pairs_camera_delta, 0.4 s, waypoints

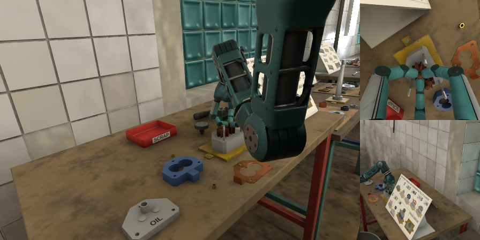R 162 21 716, 8 94 34, -32 34 -88, 9, tips 0 -13 136, 11 6 136, -11 6 136. Base. Camera 346, -8 -94 -34

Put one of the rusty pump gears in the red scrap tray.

position x=-1 y=-9 z=-3 grip=-9 thumb thumb_x=+0 thumb_y=+6 thumb_z=-4 index index_x=-7 index_y=-4 index_z=-6 middle middle_x=+8 middle_y=-4 middle_z=-5 | base forward=+0 left=+0 turn_left=+0.0
